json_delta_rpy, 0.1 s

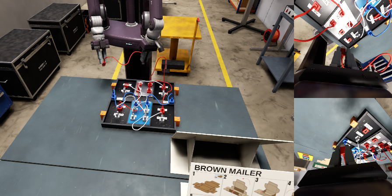R 360 -8 229, 38 26 -89, -81 56 -18, 17. L 284 229 250, 4 -29 -96, 77 -60 22, 17. Base. Camera 1169 572 837, -68 -25 -69, -35 94 0

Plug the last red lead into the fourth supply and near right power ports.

{"right": {"position": {"x": 3.5, "y": 13.1, "z": -1.7}, "rotation": {"roll": 1.4, "pitch": -1.0, "yaw": 3.0}, "grip": 0.00}, "left": {"position": {"x": -1.1, "y": 0.8, "z": -7.3}, "rotation": {"roll": -2.6, "pitch": 2.3, "yaw": 6.7}, "grip": 0.09}}
